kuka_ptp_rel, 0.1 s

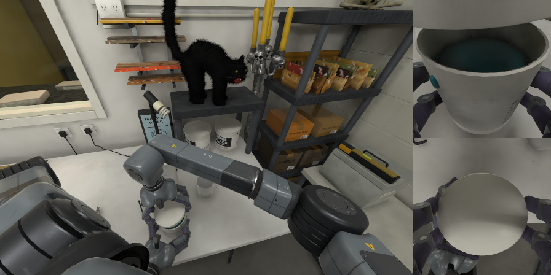R joints 72 -21 -89 79 -113 98 -42, 297 321 937, 10 -6 -99, 76 -64 11, 105, tips 23 -63 176, 22 62 176, -22 62 176, -22 -62 176. L joints 13 77 -109 126 -63 -97 -132, 296 318 824, 88 32 -35, 34 -94 0, 96, tips 22 57 175, 22 -59 176, -22 -57 176, -22 57 176. Torso joints 675. Head 32 38. Camera 124 47 1510, 67 42 -62, 53 -85 0

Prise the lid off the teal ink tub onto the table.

R: GRIP(90.6)
R: SET_index({index_x 1.0, index_y 0.0, index_z 0.0})
R: SET_middle({middle_x 1.0, middle_y 0.0, middle_z 0.0})
R: SET_ring({ring_x 1.0, ring_y 0.0, ring_z 0.0})
L: GRIP(81.5)
